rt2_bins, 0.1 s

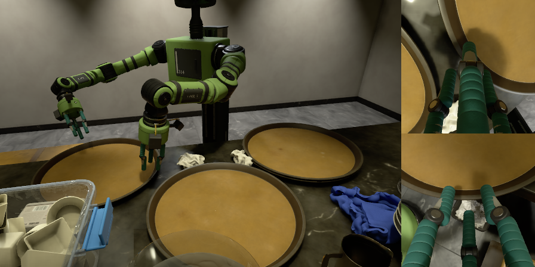R 634 -141 910, 24 74 -63, 92 4 39, 34. L 641 248 914, 6 -20 -98, 30 -93 21, 34. Camera 1061 746 1333, -72 -53 -45, -58 82 -3

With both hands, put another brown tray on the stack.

0 129 130 119 128 128 128 195 128 128 120 128 128 128 185
